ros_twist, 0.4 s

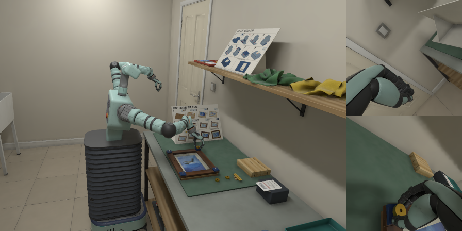R 550 -311 897, 0 0 -100, 74 -68 0, 22, tips 12 22 105, 20 57 105, 5 57 105. L 411 362 1155, 1 0 -100, -100 3 -1, 0, tips 12 -36 104, 20 -41 105, 6 -43 105. Base. Camera -103 -1666 1635, 30 90 -33, 95 -30 5

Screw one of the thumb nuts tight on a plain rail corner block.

right_twist: {linear: {x: -0.003, y: 0.001, z: 0.000}, angular: {x: 0.02, y: 0.02, z: 1.96}}
right_gripper: {position: 0.026}
right_thumb: {thumb_x: 0.000, thumb_y: -0.005, thumb_z: 0.000}
right_index: {index_x: 0.000, index_y: 0.004, index_z: 0.000}
right_middle: {middle_x: 0.000, middle_y: 0.004, middle_z: 0.000}
left_twist: {linear: {x: -0.001, y: -0.001, z: 0.001}, angular: {x: 0.00, y: 0.00, z: 0.00}}
left_gripper: {position: 0.000}
left_thumb: {thumb_x: 0.000, thumb_y: 0.000, thumb_z: 0.000}
left_index: {index_x: 0.000, index_y: 0.000, index_z: 0.000}
left_middle: {middle_x: 0.000, middle_y: 0.000, middle_z: 0.000}
cmd_vel: {linear: {x: 0.000, y: 0.000}, angular: {z: 0.000}}
